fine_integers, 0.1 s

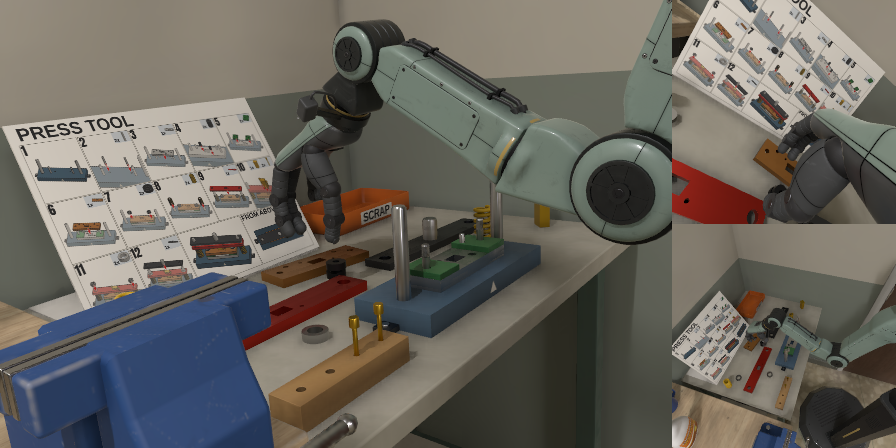R 473 418 89, 0 -2 -100, 75 66 -1, 63, tips 19 16 148, 31 97 150, 8 97 150, -13 49 79. Base. Camera -389 382 306, 97 0 -24, -2 -100 -8
47292,41753,8853,12970,28576,-269,6266,1930,1558,14849,3060,9727,15013,813,9742,15001,-1341,4862,7931,0,0,0

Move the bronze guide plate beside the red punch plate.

49977,45368,8013,13407,28377,-48,6275,1993,1605,14854,3062,9665,15013,816,9680,14998,-1338,4863,7908,-6,-1,-2
